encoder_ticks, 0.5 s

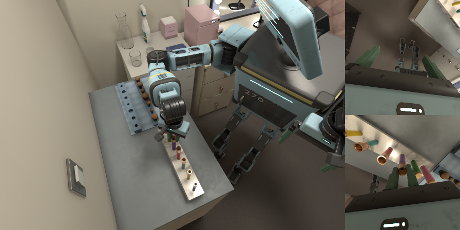R joints 111 40 -77 102 90 -101 42, 499 -190 143, -1 0 -100, 34 -94 0, 21. L joints 147 43 -83 114 125 -106 78, 362 180 342, 0 0 -100, 0 -100 0, 110. Torso joints 430. Base. Camera 758 58 818, -41 -40 -82, -69 73 -1
3306,2499,1169,3206,3070,899,2529,21,3719,2540,1107,3346,3474,844,2930,110,430,0,0,2048

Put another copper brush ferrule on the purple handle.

3303,2500,1168,3210,3065,904,2530,32,3720,2540,1107,3346,3474,843,2930,110,430,0,0,2048
